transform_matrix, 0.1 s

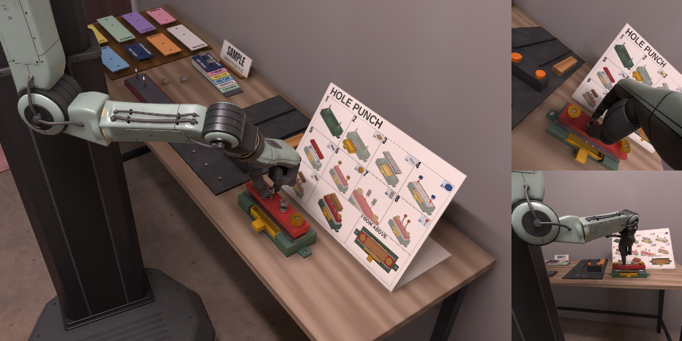R 239 398 81, 0 0 -100, -18 98 -1, 5, tips 19 38 149, 22 71 150, 8 53 78, -13 51 69. Base. Camera 1073 6 921, -70 30 -65, 39 92 0
matrix: -0.984 -0.181 0.005 0.239 -0.181 0.984 -0.004 0.398 -0.004 -0.005 -1.000 0.081; gripper: 0.005; thumb: 0.019 0.038 0.149; index: 0.022 0.071 0.150; middle: 0.008 0.053 0.078; ring: -0.013 0.051 0.069
base: 0.000 0.000 0.000

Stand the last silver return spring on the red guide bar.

matrix: -0.984 -0.181 0.004 0.239 -0.181 0.984 -0.004 0.398 -0.004 -0.005 -1.000 0.080; gripper: 0.007; thumb: 0.020 0.036 0.149; index: 0.022 0.073 0.150; middle: 0.008 0.052 0.079; ring: -0.013 0.050 0.069
